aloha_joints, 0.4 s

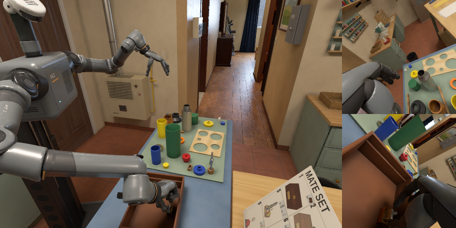R joints 27 79 -50 89 117 -30 -76, 573 -412 56, 29 -9 -95, 50 86 7, 13, tips 16 26 123, 25 66 125, 6 45 64, -14 43 57. L joints 42 60 -21 124 54 -97 51, 567 215 376, 0 0 -100, -100 0 0, 96, tips 17 13 122, 29 -106 123, 6 -107 125, -18 -107 121. Torso joints 798. Base. Camera 556 -866 663, 7 89 -46, 99 -9 -4
[0.737, 1.044, -0.368, 2.171, 0.935, -1.688, 0.894, 1.00, 0.017, 0.013, 0.122, 0.029, -0.106, 0.123, 0.006, -0.107, 0.125, -0.018, -0.107, 0.121, 0.477, 1.371, -0.865, 1.547, 2.041, -0.528, -1.320, 0.14, 0.016, 0.026, 0.123, 0.025, 0.066, 0.125, 0.006, 0.045, 0.064, -0.014, 0.043, 0.057, 0.798, 0.000, 0.000, 0.000]

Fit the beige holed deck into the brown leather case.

[0.741, 1.042, -0.371, 2.168, 0.935, -1.690, 0.894, 1.00, 0.017, 0.013, 0.122, 0.029, -0.106, 0.123, 0.006, -0.107, 0.125, -0.018, -0.107, 0.121, 0.576, 1.544, -0.879, 1.659, 2.054, -0.618, -1.056, 0.21, 0.017, 0.021, 0.123, 0.026, 0.071, 0.125, 0.006, 0.044, 0.074, -0.013, 0.040, 0.066, 0.798, 0.000, 0.000, 0.000]
